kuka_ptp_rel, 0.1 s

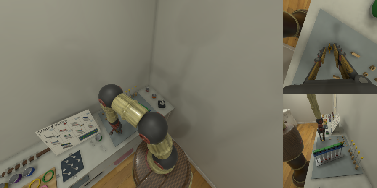R joints -16 24 50 95 -2 11 76, 454 121 46, 0 -1 -100, 85 52 0, 28. Torso joints 429. Base. Camera 40 147 1057, 52 -39 -76, -60 -80 0

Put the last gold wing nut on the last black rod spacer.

PTP_REL {A1 0.08, A2 0.39, A3 0.16, A4 -0.29, A5 -0.04, A6 -0.28, A7 -0.04}
